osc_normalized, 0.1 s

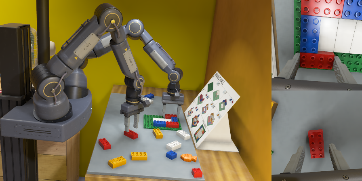R 385 -21 59, 1 0 -100, -61 -79 0, 48. L 575 213 39, 0 0 -100, -100 -6 0, 63. Base. Camera 475 -1299 666, -6 95 -32, 99 9 7

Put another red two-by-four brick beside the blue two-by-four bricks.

[0.003, 0.001, -0.040, 0.000, 0.000, 0.000, 0.13, 0.002, 0.000, 0.023, 0.000, 0.000, 0.000, 0.08, 0.000, 0.000, 0.000]
